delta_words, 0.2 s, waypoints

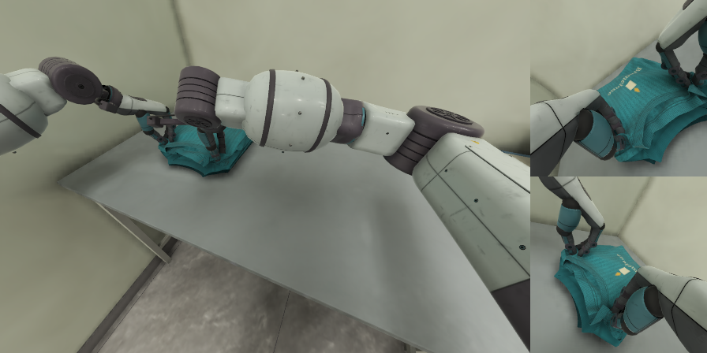R -153 350 447, 0 100 5, -13 -5 99, 0, tips 22 44 154, 31 64 155, 6 67 154. L -345 349 523, 2 100 4, -51 5 -86, 0, tips 23 -49 152, 30 -69 154, 6 -67 152. Base. Head 2 46. Camera 1224, 0 72 70, 100 0 0

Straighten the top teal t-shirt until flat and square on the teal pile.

R down 1 near 1 tipaway 0 close 1t502524491i498485494m501493497 L left 1 down 1 near 1t500486495i500512496m499502499 B500500500
